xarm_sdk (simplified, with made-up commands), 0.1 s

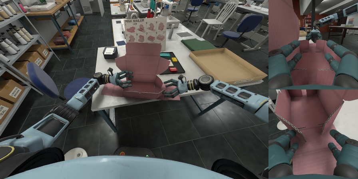R 514 -195 838, 20 80 -57, 97 -24 -1, 77, tips 18 -47 131, 19 46 131, -19 46 131, -19 -46 131. L 531 52 905, -6 -99 10, -100 6 0, 60, tips 18 38 131, 19 -38 131, -19 -38 131, -19 38 132. Base. Head 3 53. Camera 126 3 1334, 60 3 -80, 6 -100 0
right.set_servo_cartesian([513.9, -195.2, 838.0, -179.4, -55.2, 75.5])
right.set_gripper_position(583)
right.move_thumb(18.4, -47.0, 130.6)
right.move_index(18.6, 45.8, 131.3)
right.move_middle(-18.6, 46.4, 131.2)
right.move_ring(-18.6, -46.3, 131.3)
left.set_servo_cartesian([530.9, 51.6, 905.4, 1.8, -84.4, 84.8])
left.set_gripper_position(459)
left.move_thumb(18.4, 38.2, 131.1)
left.move_index(18.6, -38.3, 131.1)
left.move_middle(-18.6, -37.7, 130.9)
left.move_ring(-18.6, 38.0, 131.5)
base.move(0.0, 0.0, 0.0)
head.move(3.2, 52.9)

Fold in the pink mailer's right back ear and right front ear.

right.set_servo_cartesian([517.8, -180.1, 838.1, -179.1, -55.2, 83.7])
right.set_gripper_position(577)
right.move_thumb(18.4, -45.4, 131.6)
right.move_index(18.6, 45.7, 131.3)
right.move_middle(-18.6, 46.9, 131.1)
right.move_ring(-18.6, -47.1, 131.1)
left.set_servo_cartesian([530.9, 51.4, 902.0, 1.5, -83.8, 85.0])
left.set_gripper_position(462)
left.move_thumb(18.4, 37.5, 131.1)
left.move_index(18.6, -38.0, 131.2)
left.move_middle(-18.6, -37.5, 130.8)
left.move_ring(-18.6, 38.0, 131.8)
head.move(3.2, 52.8)
